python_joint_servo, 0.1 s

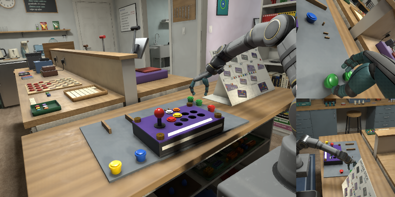R joints 43 43 23 70 22 53 -74, 583 -165 74, 0 0 -100, 83 56 0, 44, tips 13 11 105, 20 67 106, 6 67 106. Torso joints 447. Base. Camera -61 498 358, 82 -47 -31, -51 -86 -6
arm.servo_j([0.748, 0.759, 0.397, 1.225, 0.388, 0.917, -1.287])
arm.gripper.move(0.044)
arm.move_thumb(0.013, 0.011, 0.105)
arm.move_index(0.020, 0.067, 0.106)
arm.move_middle(0.006, 0.067, 0.106)
torso.move(0.447)
base.move(0.000, 0.000, 0.000)

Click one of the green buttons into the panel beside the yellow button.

arm.servo_j([0.750, 0.760, 0.398, 1.231, 0.389, 0.905, -1.295])
arm.gripper.move(0.043)
arm.move_middle(0.006, 0.067, 0.105)
